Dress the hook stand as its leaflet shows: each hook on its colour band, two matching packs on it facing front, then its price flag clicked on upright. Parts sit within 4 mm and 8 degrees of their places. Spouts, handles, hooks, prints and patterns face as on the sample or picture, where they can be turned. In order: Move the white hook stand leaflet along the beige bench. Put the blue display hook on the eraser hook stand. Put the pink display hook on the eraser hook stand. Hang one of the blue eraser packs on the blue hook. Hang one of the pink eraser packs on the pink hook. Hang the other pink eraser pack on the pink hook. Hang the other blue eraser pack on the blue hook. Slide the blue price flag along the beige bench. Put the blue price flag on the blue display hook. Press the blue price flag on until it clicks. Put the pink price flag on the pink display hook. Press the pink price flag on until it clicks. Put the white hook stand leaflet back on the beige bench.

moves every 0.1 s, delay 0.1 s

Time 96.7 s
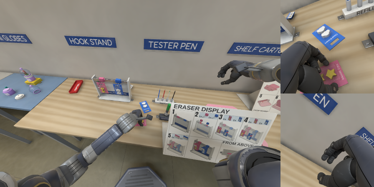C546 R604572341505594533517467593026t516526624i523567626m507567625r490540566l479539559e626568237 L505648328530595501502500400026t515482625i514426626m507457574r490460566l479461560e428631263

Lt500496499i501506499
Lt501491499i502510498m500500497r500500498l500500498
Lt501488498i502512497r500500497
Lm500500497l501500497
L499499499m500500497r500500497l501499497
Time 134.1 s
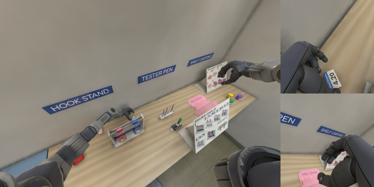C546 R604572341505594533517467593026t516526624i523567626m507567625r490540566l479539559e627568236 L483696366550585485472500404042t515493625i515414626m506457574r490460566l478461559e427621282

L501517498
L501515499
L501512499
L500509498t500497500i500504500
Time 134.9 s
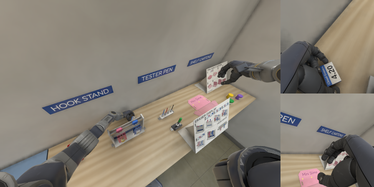C546 R604572341505594533517467593026t516526624i523567626m507567625r490540566l479539559e626568236 L484705366551585486472501404036t515489625i515420626m506457574r490460566l478461559e437620285

Lt500497500i500505500
Lt500497500i500505500
Lt500496500i500505500
Lt500497499
Lt501491499i501509499m500500498r500500498l501500499
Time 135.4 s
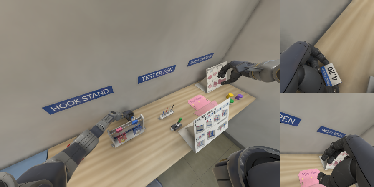C546 R604572341505594533517467593026t516526624i523567626m507567625r490540566l479539559e626568236 L484705366551585486472501404031t515487625i515424626m506457574r490460566l478461559e437620285

Lt501485498i502515497m500500497r500500497l501499497
Lt501484498i502516497m500500497
L499497499501500501500t501482497i502517496m500500497r500500497
L499493499501501502500m500500497r500500497l500500498
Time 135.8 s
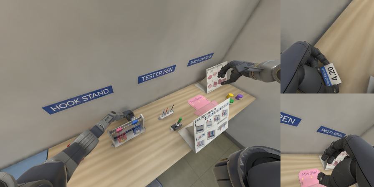C546 R604572341505594533517467593026t516526624i523567626m507567625r490540566l479539559e626568236 L484705366551585486472501404030t515486624i515426626m506457572r490460564l479460557e437620285

L500487498502502502500m500500497l500500498
L501481497504504503500m500500497r500500497l500499498e478500493
L502471496506506505500
L504460494507508507500m500500497r500499497l500499498
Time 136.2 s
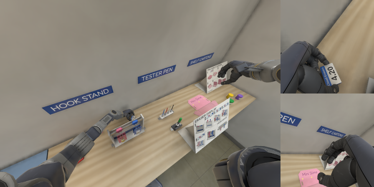C546 R604572341505594533517467593026t516526624i523567626m507567625r490540566l479539559e626568236 L484699365546588488468504405029t515485624i515426625m506457568r490460560l478459554e427621281

L506452492509509509500
L508448489510510509500t501483498m500500497r500499498l500499498
L510447487511510509500e472484499
L510449485511511510500
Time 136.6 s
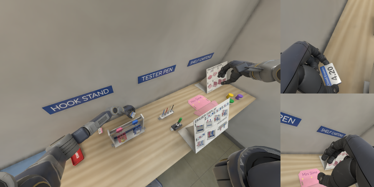C546 R604572341505594533517467593026t516526624i523567626m507567625r490540566l479539559e627568236 L487678362532594496454512412029t515485624i515426625m506457564r490459558l478458552e413615279

L510452484511511510500m500499499r500499499l500500499
L510455483512510510500
L510458481512510510500
L510462480512510510500m500499499r500499499e491490502
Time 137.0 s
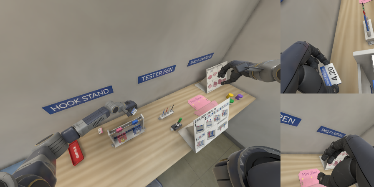C546 R604571341505594533517467593026t516526624i523567626m507567625r490540566l479539559e627568236 L491658356518598510439519423030t515486624i515426625m506456563r490458557l478458551e406611279

L510467478512510510500e493491502
L510470477512510510500e495493502
L510474476512509510500e497496502
L510478474513508510500e499498501
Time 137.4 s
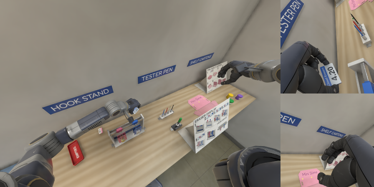C546 R604572341505594533517467593026t516526624i523567626m507567625r490540566l479539559e627568236 L495644347505596527425522437030t515486624i515426625m506455562r490457556l478458551e404608279

L510483472513508510500
L510487470513508511500
L510493468513507511500
L511499467514506511500
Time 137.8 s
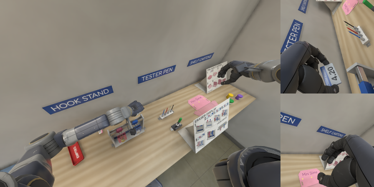C546 R604572341505594533517467593026t516526624i523567626m507567625r490540566l479539559e626568236 L499637336495589546415520451030t515486624i515426625m506455562r490457556l478458551e405610278

L511505465514505511500
L511512463513503512500e516516496
L511521463513501513500e520517497
L511528463512500513500
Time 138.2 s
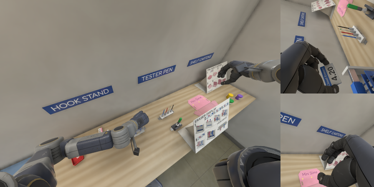C546 R604572341505594533517467593026t516526624i523567626m507567625r490540566l479539559e627568237 L504640321484575564409514460030t515486624i515426625m506455562r490457556l478458551e412617276

L511536466511498514500
L509542471510497514500
L505541480508496513500
L501537491506495512500
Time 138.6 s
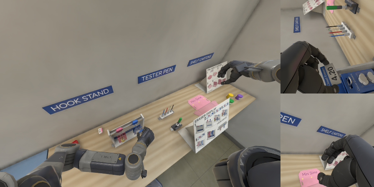C546 R604572342505594533517467593026t516526624i523567626m507567625r490540566l479539559e626568237 L507656308468559574409502459030t515486624i515426625m506455562r490457556l478458551e424626271

L496526504504496510500
L492513512502497507500t502482497
L494505509
L497501503500500501500
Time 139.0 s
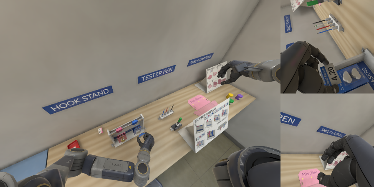C546 R604572342505594533517467593026t516526624i523567626m507567625r490540566l479539559e626568237 L505665310456550575412492453030t515486624i515426625m506455562r490457556l478458551e427628270

hold
hold
L497499502501500499500
L495499505501501498500
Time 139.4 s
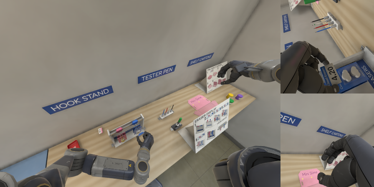C546 R604572342505594533517467593026t516526624i523567626m507567625r490540566l479539559e626568237 L505665311456550575412492454030t516485624i515426625m506455562r490457556l478458551e427628270

L494499506500501498500
L495500505
L497500503
L498500502
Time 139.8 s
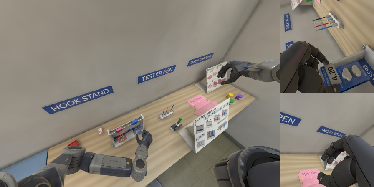C546 R604572342505594533517467593026t516526624i523567626m507567625r490540566l479539559e626568237 L503665314458550575411494454030t516485624i515426625m506455562r490457556l478458551e425626271

L498499502
L497499501
L498500500
hold
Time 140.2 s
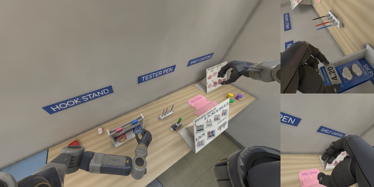C546 R604572342505594533517467593026t516526624i523567626m507567625r490540566l479539559e626568237 L503665315458550575411494454030t516485624i515426625m506455562r490457556l478458551e424626272

hold
hold
L498499501
L496499502t501487499i501513498
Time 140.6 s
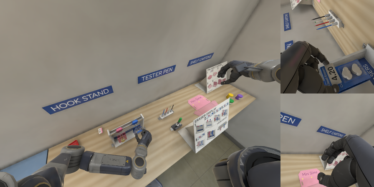C546 R604572342505594533517467593026t516526624i523567626m507567625r490540566l479539559e626568237 L503665315458550575411494454030t516485624i515426625m506455562r490457556l478458551e424626272

L497499502t500496500i500504500
Lt500501500i500499500
L499499499t500502500i500498500
Lt500503500i500497500
Lt500504500i500496500
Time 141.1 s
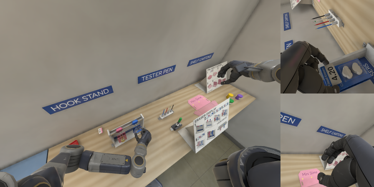C546 R604572342505594533517467593026t516526624i523567626m507567625r490540566l479539559e626568237 L502665316458550575411494454033t516488625i515424626m506455562r490457556l478458551e424626272

Lt500504500i501493500m500501505r500500503l501502502
Lt499501500i500495500m500502507r500501504l500501503
Lm500501508r500502507l501502506
Lm500500506r500501504l500501504
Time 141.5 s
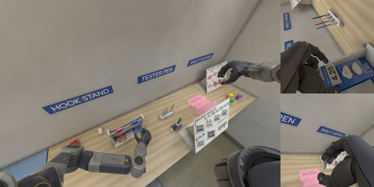C546 R604572342505594533517467593026t516526624i523567626m507567625r490540566l479539559e626568237 L502665316458550575411494454039t515491625i515417626m506456568r490458559l478459553e423625272

Lt500499500m500500505r499500504
Lr500500502l500500502
Lr500500502
Lr500500502
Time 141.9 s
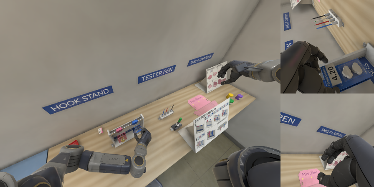C546 R604572342505594533517467593026t516526624i523567626m507567625r490540566l479539559e626568237 L502665316458550575411494454038t515490625i515417626m506457574r490459565l478460558e423625272

Lr500500502l501500502
L500500498r500501501
L501500496r500501501
L503500492
L505500489t500497500i500504500
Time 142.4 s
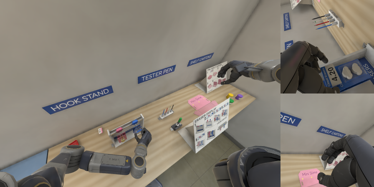C546 R604572342505594533517467593026t516526624i523567626m507567625r490540566l479539559e626568237 L503665314458550575411494454038t515490625i515417626m506457574r490460566l479461560e424626272

L506501493506500503500t500491500
L507502499512500507500t500496500i500504500
L508503502515501508500t500496500i500505500
L508503503515501508500t500497500i500505500
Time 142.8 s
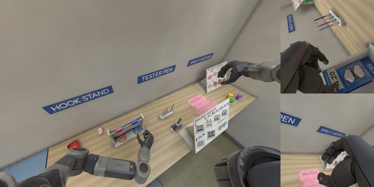C546 R604572342505594533517467593026t516526624i523567626m507567625r490540566l479539559e626568237 L506666314455535582412493454030t515484625i515422626m506457574r490460566l479461560e431629270

L507503504515501508500
L506503504514501507500t500498500
L502502503509500504500t500499500
L498500504t500499500
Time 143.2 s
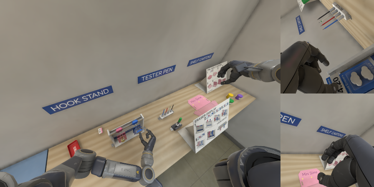C546 R604572342505594533517467593026t516526624i523567626m507567625r490540566l479539559e626568237 L509666316453514587412494453025t515482625i515426626m506457574r490460566l479461560e437631268

L496499505
L494499506
L493499509
L493499511
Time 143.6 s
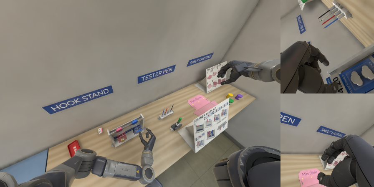C546 R604572342505594533517467593026t516526624i523567626m507567625r490540566l479539559e626568238 L508666318453514587412494453025t515481624i515426626m506457574r490460566l479461560e436631270

L492500512
L491500513
L491500515t500499500
L490499516
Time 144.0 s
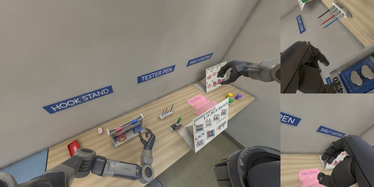C546 R603571342505594533517467593026t516526624i523567626m507567625r490540566l479539559e626568239 L508666318452514587412494453025t515481624i515426626m506457574r490460566l479461560e435631271

hold
hold
L491500516
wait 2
L494500510t499499501
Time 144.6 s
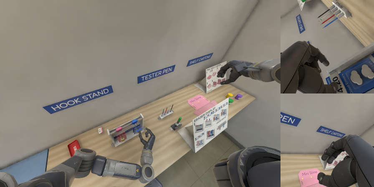C546 R603571342505594533517466593026t516526624i523567626m507567625r490540566l479539559e626568239 L507666319452514587412494452025t515481624i515426626m506457574r490460566l479461560e435631271

L498500504
L503501495500502500500
L507501486
L511501478
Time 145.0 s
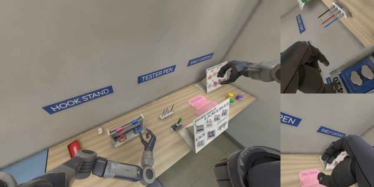C546 R604572342506594533517467593026t516526624i523567626m507567625r490540566l479539559e627568236 L510666314453514587412494453024t514480625i515426626m506457574r490460566l479461560e438632267

L512500476t500501500
L507499484
L501499494
hold
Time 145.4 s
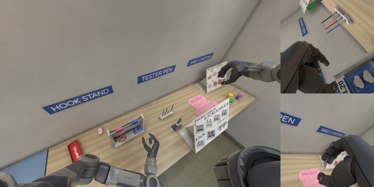C546 R604572342505594533517467593026t516526624i523567626m507567625r490540566l479539559e626568237 L513666309453514587412494453024t514481625i515426626m506457574r490460566l479461560e441633265

Lt501500500
hold
hold
L500494490500498499500t500507500i500493500
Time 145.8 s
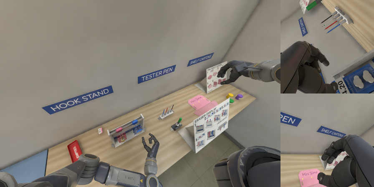C546 R604572342505594533517467593026t516526624i523567626m507567625r490540566l479539559e626568237 L513667308453514587412494453025t515481625i515426626m506457574r490460566l479461560e441633264

L498487483499496497500t500512500i500489500
L490480485498494493500
L481475491497491490500
L473471497497488488500
